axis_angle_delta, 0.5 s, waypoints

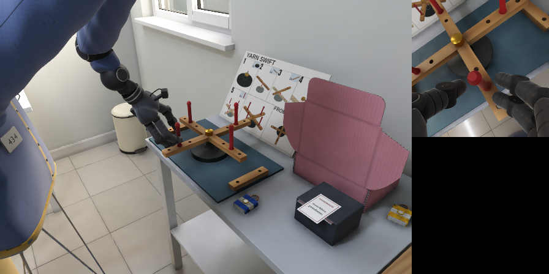R 556 96 128, 55 10 -83, -23 -94 -27, 39, tips 0 -32 176, 15 30 178, -15 29 178. Base. Camera 462 -778 617, 19 84 -50, 97 -25 -4

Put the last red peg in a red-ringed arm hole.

position: -1.1 -0.2 1.8; gripper: 4.0; thumb: 0.0 0.0 0.0; index: 0.0 0.1 0.0; middle: 0.0 0.2 0.0
base: 0.0 0.0 0.0
